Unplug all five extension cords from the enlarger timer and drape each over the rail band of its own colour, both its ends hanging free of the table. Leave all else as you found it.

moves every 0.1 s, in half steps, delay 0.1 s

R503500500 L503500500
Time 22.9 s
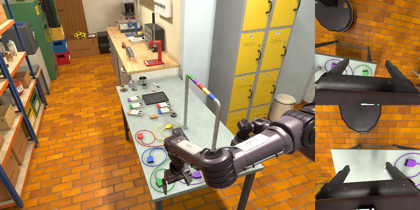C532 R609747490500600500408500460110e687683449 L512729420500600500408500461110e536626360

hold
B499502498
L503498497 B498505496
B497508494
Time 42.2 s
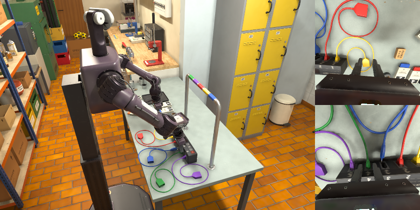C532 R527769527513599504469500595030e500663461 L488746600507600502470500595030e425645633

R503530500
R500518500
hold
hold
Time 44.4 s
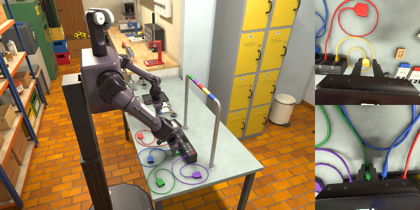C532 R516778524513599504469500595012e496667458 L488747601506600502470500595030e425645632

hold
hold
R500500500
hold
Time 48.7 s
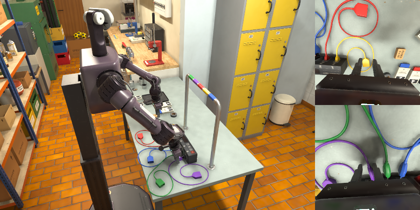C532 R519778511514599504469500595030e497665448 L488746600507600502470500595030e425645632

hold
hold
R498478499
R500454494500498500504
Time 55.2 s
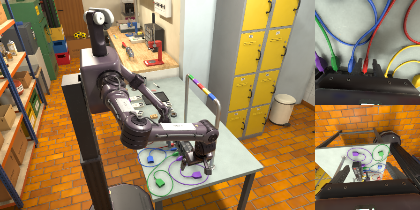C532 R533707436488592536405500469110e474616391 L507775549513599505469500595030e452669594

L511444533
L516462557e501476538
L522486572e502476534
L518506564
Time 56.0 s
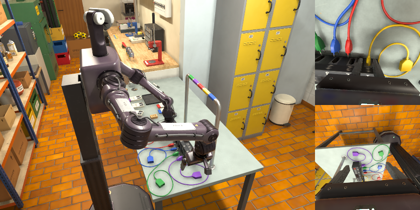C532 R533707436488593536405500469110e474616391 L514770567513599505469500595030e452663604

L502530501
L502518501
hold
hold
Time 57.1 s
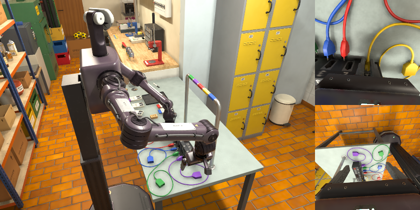C532 R533707436488592536405500469110e474616391 L514775568513599505469499595013e453665600

hold
hold
hold
L488500492
L477500487
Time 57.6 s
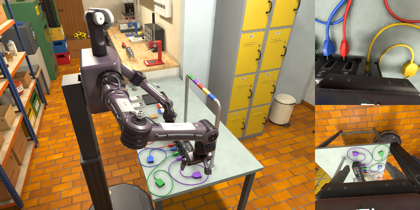C532 R533707436488593536405500469110e474616391 L514775568513599505469499595012e453665600

L462500483
L450500478
L443502474e484502512
L459504480
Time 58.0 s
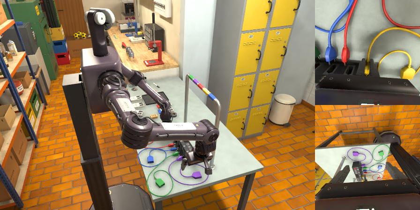C532 R533707436488592536405500469110e474616391 L508775565513599505469500595012e449666603

L477510490
L484518491499500502518
L491512495
hold
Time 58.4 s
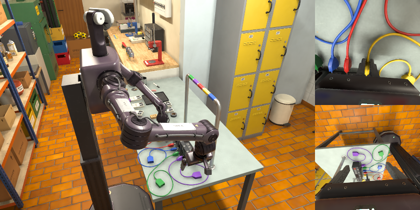C532 R533707436488592536405500469110e474616391 L503778562512599504470500595012e447667603

hold
hold
hold
hold
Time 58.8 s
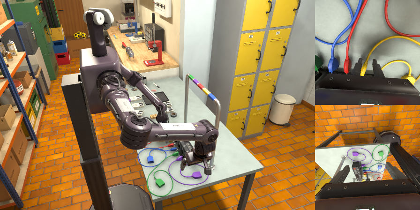C532 R532707436488592536405500469110e474616391 L503778562513599504469500595030e447667603

hold
hold
L497478500
L496454505500502500504
L491430519500510500500
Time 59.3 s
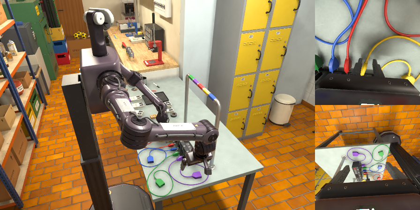C532 R533707436488592536405500469110e474616391 L503776562513599504470500595030e447666604

R497502503498502499496 L481414534497522500515e482456566
R499512507496508502500 L470416556494536500500e468440581
R501524514492518506487 L461424575494548500522
R504542522489532509500 L457432582493554499500
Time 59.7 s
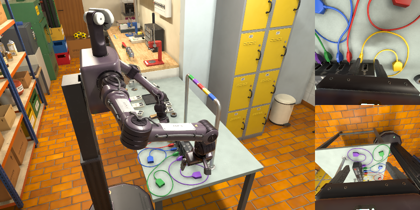C532 R533708436489593535404499472105e475616391 L500758569514599500486502599045e442657618

R506556529485544511489 L457434582493554499510
R508566534484552512500 L457434582493554496500
R511572536482556511489 L458434581493554496511
R511574536482558511500 L458434581494554495500
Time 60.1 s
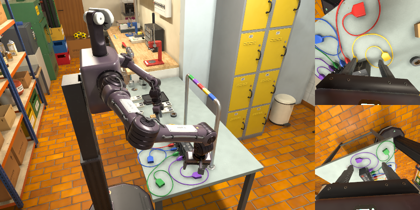C532 R535720443490595529401489504086e481621395 L491743587513599490526507596066e427642634

R511574536482560508489 L458434581492554493510
R511574536483560507500e538536539 L457434582492552491500
R509574535483560507489e538540544 L458434581492552488511
R511572536485560505500e536544547 L458434581492552488500
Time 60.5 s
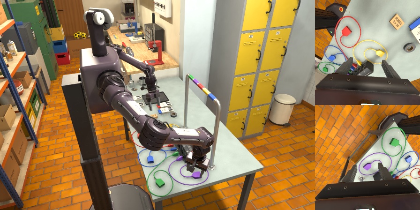C532 R537737451494598519414485548063e490629402 L482728606513597479563508577087e410627640

R511574536485558502489 L460436579492550488508
R511574536486560501500 L462438573493548486500
R509572535486560501491 L466446566495542488504
R509566532487556499500 L473460548495532490500
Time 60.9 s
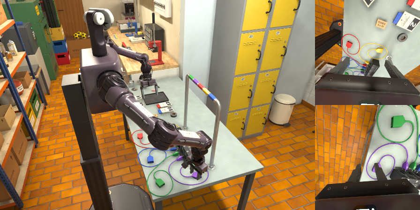C532 R540753459497600509445491583041e497640414 L474713623512594469588504547106e397618640

R509558529489548498496 L482474529498520493500
R506544521491536498500 L491488513500510497500
R502530513494524498500 L496496505
R500514506498512499500
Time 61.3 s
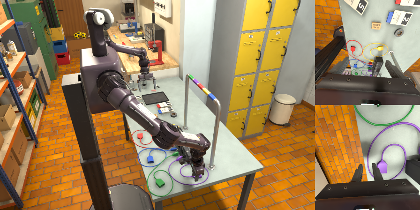C532 R542766465499600501479499598028e499650426 L470707631512593465595500531110e394616640

R499504502
hold
hold
hold
hold
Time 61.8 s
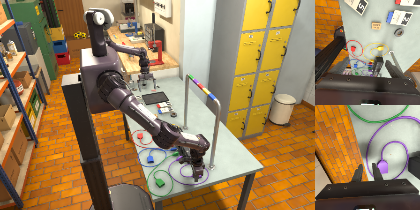C532 R543768466500600500484500599028e499652428 L470706631511593465595500531110e394616640

L498500496
hold
hold
hold
R500520497498502499500
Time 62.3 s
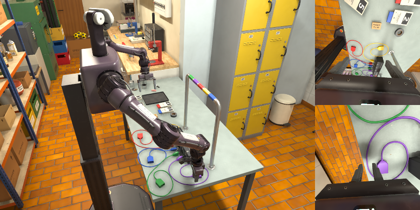C532 R543768466500600500484500599028e499652428 L470706631511593465595500531110e394616640

R500538494498506499500
R498544496 L498502499
R498540496500502500500
R496536499
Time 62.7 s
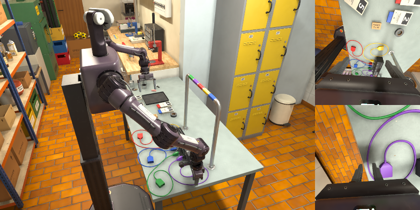C532 R543776466500600500487500599028e499655432 L470707631511593465595500531110e394616640

R498530499501502498500
R500516500
R498504499
hold
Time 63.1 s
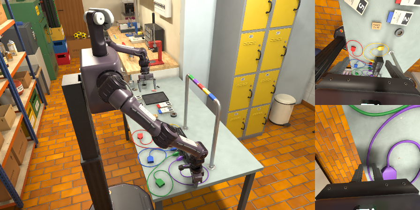C532 R543781466500600500488500599028e498659436 L470707631511593465595500531110e394616640

R498500499500500500472
hold
hold
hold
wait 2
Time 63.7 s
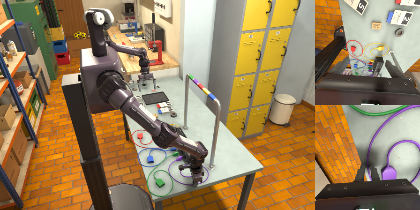C532 R543781465500600500488500599010e498659436 L470707631511593465595500531110e394616640

hold
hold
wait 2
R498486499e507486492
R498466499500498500500
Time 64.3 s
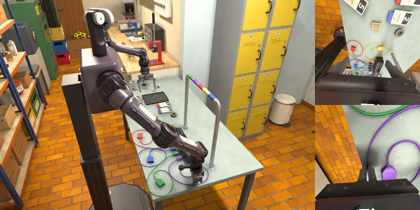C532 R543780465500600500488500599005e499657435 L470707631511593465595500531110e394616640

R497446500500496500500
R493430505502490501500
R488410511506476502500
R481394518509462502500
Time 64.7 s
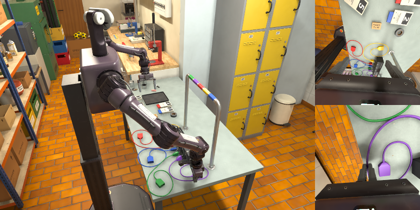C532 R542769466500600500484500599005e499652428 L470707631511593465595500531110e394616640

R476384521511452502500
R473378524513448501500e497440452
R473376527513446501500e495440458
R472378526514446499500e492446464
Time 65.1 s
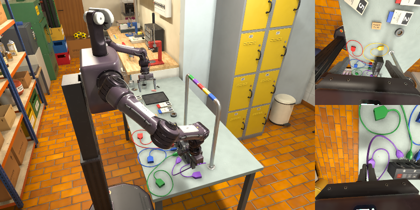C532 R538744471498600508452492587005e498639415 L470707631511593465595500531110e394616640

R472380529514446496500
R472378532517446493500
R474378533519446490500
R474378536519446487500
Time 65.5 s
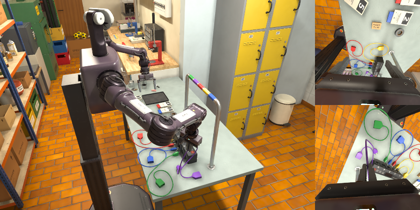C532 R532717478497598518421487559005e495628407 L470707631511593465595500531110e394616640

R474378538520446483500
R476378540523448480500
R474380541525450477500
R474380544524450473500
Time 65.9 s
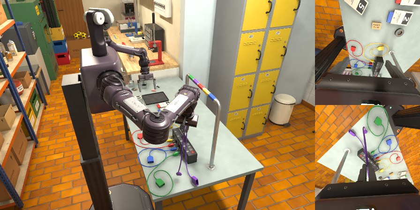C532 R527689486499595532402493520005e490620401 L470707631511593465595500531110e394616640

R476382545524452470500e482472484
R476382545523454467500e481472486
R478382550522454463500
R478384552516456461500
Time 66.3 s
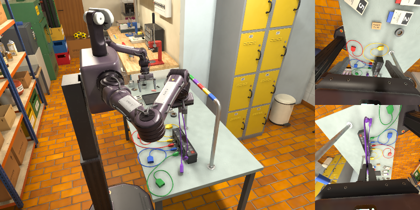C532 R521659498507586551404520480005e485613397 L470707631511593465595500531110e394616640

R482384556513458458500
R487386560511458457500
R487388563506460454500
R489388567503462452500e548448548
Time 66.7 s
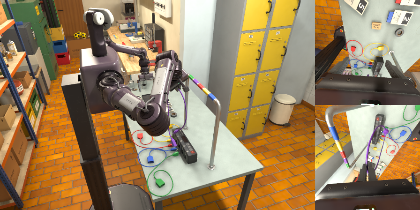C532 R518637509514578561423547457005e490610401 L470707631511593465595500531110e394616640

R489392570500464452500e534420552
R490394571495466451500e523404555
R493394571494466449500e514404560
R493392571494466449500e504408562
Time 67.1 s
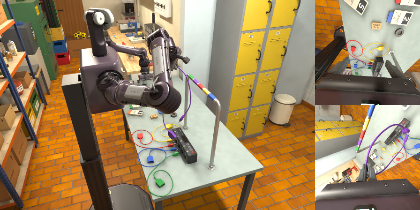C532 R516612525524572565461568439005e499594413 L470707631511593465595500531110e394616640

R493394571492468448500e494408564
R494396570490470448500e481408564
R494400567490472451500e477420562
R492408560492476455500e477436560
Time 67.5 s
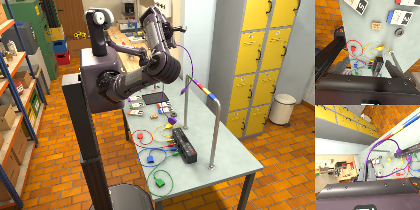C532 R516589541534566567506570429005e498572427 L470707631511593465595500531110e394616640

R495424549491480462500
R497440537492484469500
R497454527496488478500
R498468517498492485500
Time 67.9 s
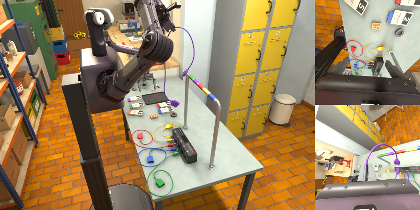C532 R515570554542560568539557427005e492559441 L470707631511593465595500531110e394616640

R498480509498494490500
R496488505498496493500
R497494500
hold
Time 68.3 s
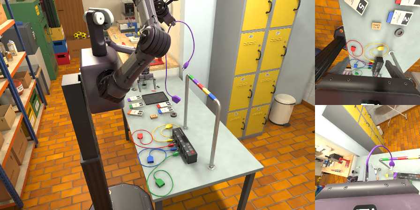C532 R515566557543558569545552428005e491558443 L470707631511593465595500531110e394616640

hold
hold
hold
R498500493
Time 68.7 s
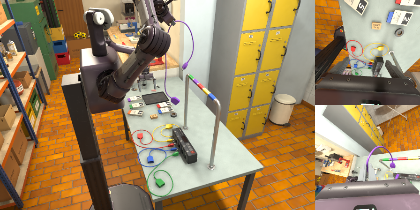C532 R515566557543558569545552428005e491557443 L470707631511593465595500531110e394616640

hold
hold
R497500495
hold
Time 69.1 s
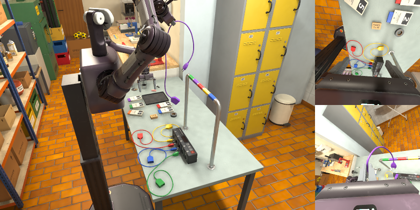C532 R515566557543558569545552428005e491558442 L470707631511593465595500531110e394616640

hold
R514498502501500498500
R535498509
R555500516501502496500
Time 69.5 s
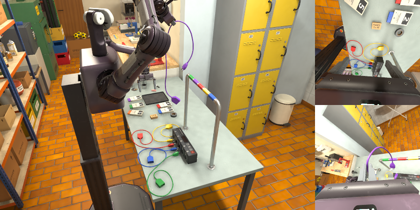C532 R518566557543558569545552428005e492558443 L469707631511593465595500531110e394616640

R574498522
R588496527504502495500e513506528
R595498531504502495500e512506535
R601498530502502494500e515508543
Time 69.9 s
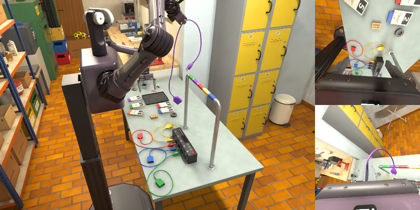C532 R533566562545556569546552428005e494559448 L470707631511593465595500531110e394616640

R601504530e516510549
R597522529500502497500
R587544526497502497500
R565570520494500500500
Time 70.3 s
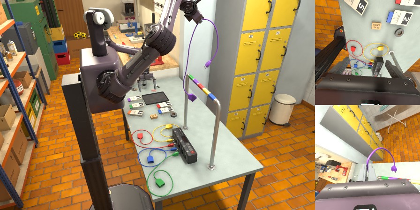C532 R555568570547555568546551427005e498561459 L470707631511593465595500531110e394616640

R545592513490500505500
R526604507488500508500
R513608501488502508500
R507610498486500509500
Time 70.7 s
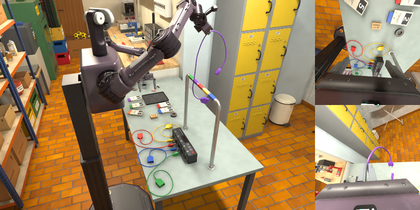C532 R567587574545562564544547423005e503568466 L470707631511593465595500531110e394616640

R507610498486500509500
R508610499485500508500
R508610499485500508500e512528526
R508610499486500509500
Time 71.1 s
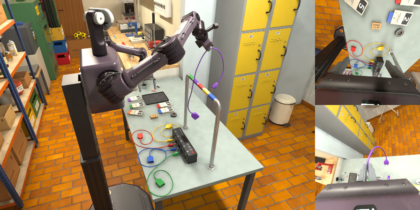C532 R569612574541572557541541419005e507575469 L470707631511593465595500531110e394616640

R506610500486502509500
R507610498486502509500
R508606499488500508500
R506596500489500506500
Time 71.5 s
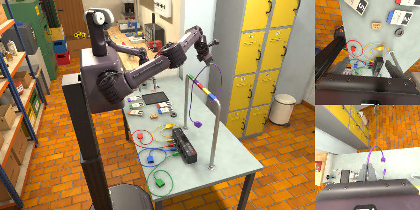C532 R571637575535580548537535414005e510583476 L470707631511593465595500531110e394616640

R504582498489500506500
R503560497493500505500
R503540497495500503525
R501518496
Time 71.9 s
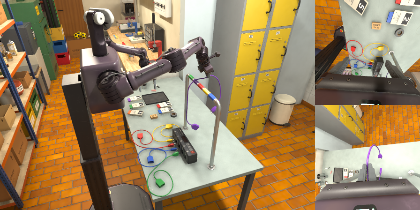C532 R573655575531585542536530412005e511591483 L470707631511593465595500531110e394616640

hold
R498500496
hold
hold
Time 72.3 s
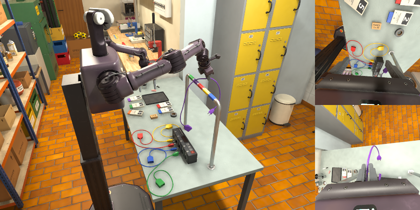C532 R573658575530586540536529411017e511592484 L470707631511593465595500531110e394616640

hold
hold
hold
hold
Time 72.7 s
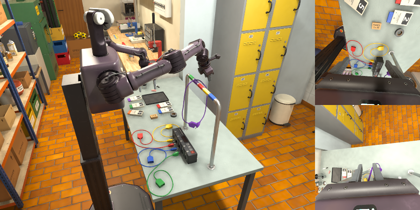C532 R573658575530586540536529411030e511592484 L470707631511593465595500531110e394616640

R495484496502500501503
R491466495503498505508
R484446491503498508500
R475434483505498510530
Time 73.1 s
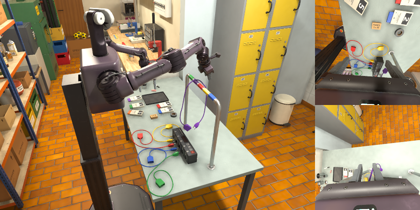C532 R572654575529586542536531412030e511591483 L470707631511593465595500531110e394616640

R459442464505496512500
R447462445507496514536
R439482433508496515500e514488406
R437494429507496514528
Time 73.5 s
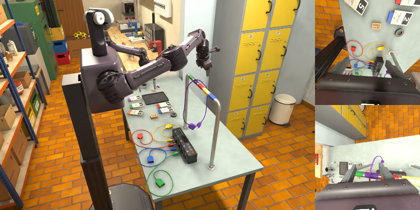C532 R564642569520587546535537414074e512585472 L469707631511593464595500531110e394616640

R440502431505496512500
R445502441505496512513
R457504455504496511500
R471504466
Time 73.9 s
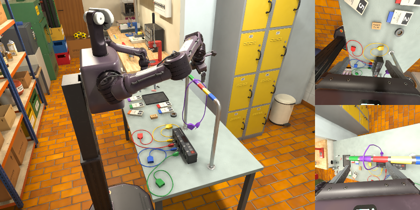C532 R552641555511586550533545417110e513586451 L470707631511593465595500531110e394616640

R483502483
R494500495
R498500499502500501500
hold
